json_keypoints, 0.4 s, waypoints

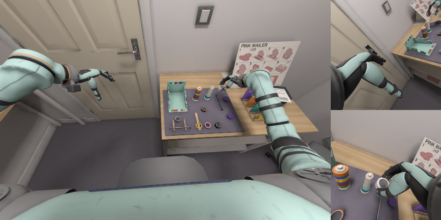R 546 -376 948, 9 35 -93, 96 -27 -1, 31, tips 13 18 104, 20 60 105, 5 62 105. L 425 220 1098, 3 -19 -98, -93 36 -10, 81, tips 13 10 103, 18 -89 104, 3 -90 105. Base. Camera 94 -4 1433, 53 -3 -84, -6 -100 0
{"right": {"points": [535.0, -417.7, 1059.4, 521.5, -368.9, 947.7, 570.1, -382.5, 947.3], "thumb": [12.7, 17.7, 104.4], "index": [19.6, 60.2, 104.7], "middle": [5.4, 61.6, 104.7]}, "left": {"points": [421.4, 242.7, 1215.7, 378.1, 237.9, 1093.0, 471.5, 201.9, 1102.7], "thumb": [12.8, 10.3, 103.3], "index": [17.8, -89.0, 104.3], "middle": [3.4, -89.5, 105.2]}, "base": [0.0, 0.0, 0.000]}

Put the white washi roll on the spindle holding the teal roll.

{"right": {"points": [551.3, -394.9, 1065.1, 545.7, -350.1, 952.4, 580.2, -359.8, 952.6], "thumb": [13.6, 27.1, 101.9], "index": [19.1, 56.5, 104.1], "middle": [5.4, 56.6, 103.3]}, "left": {"points": [420.7, 242.8, 1216.0, 377.5, 238.0, 1093.4, 470.9, 201.9, 1103.1]}, "base": [-0.1, -0.1, 0.000]}
